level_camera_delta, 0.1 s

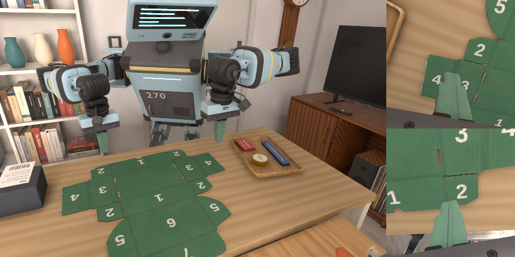R -286 399 679, 0 100 0, -84 0 -54, 0. L 85 343 656, 0 100 1, -89 1 -45, 0. Base. Camera 494, 1 43 90, 100 -2 0

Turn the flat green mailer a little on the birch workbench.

R476516486500470500501 L491534493499479501500 B500500500
